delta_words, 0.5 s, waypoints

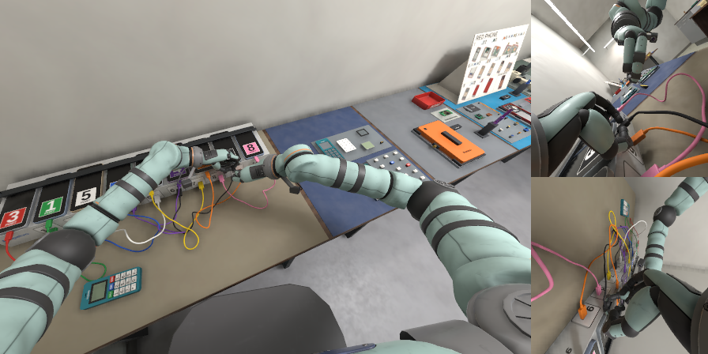R -53 469 349, -32 69 65, -92 -5 -39, 18, tips 14 18 90, 14 60 92, 5 37 63. L -93 505 395, 49 86 13, -79 51 -33, 3, tips 15 -27 90, 16 -47 91, 5 -37 54. Base. Head -9 46. Camera 1331, 2 82 58, 100 -2 0

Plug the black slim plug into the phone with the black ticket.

R left 13 down 7 away 9t500500500i500499500m500500500 L left 1 down 1 away 3 ccw 2 close 3t499496499i500505497m500500500 B500500500
